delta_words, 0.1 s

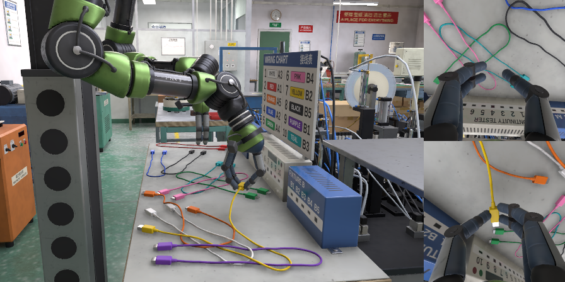R 77 298 856, -5 100 6, -91 -7 40, 9, tips 0 -13 144, 12 13 146, -12 13 146. L -35 250 1165, 0 100 0, -13 0 99, 27, tips 0 22 146, 12 -21 146, -12 -22 146. Base. Camera 383, 0 22 98, 100 0 0

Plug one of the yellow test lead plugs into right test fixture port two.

R right 44 down 1 near 19 cw 27 tipleft 1 close 9t500526486i500478489m500478490 L right 0t500500499i500500500m500500500 B500500500
